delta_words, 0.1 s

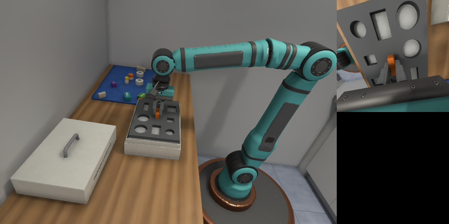R 14 505 749, 0 100 0, -100 0 4, 15. Base. Camera 1442, 7 55 83, 99 -12 0

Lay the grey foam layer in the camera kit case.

R down 5 close 5 B500500500
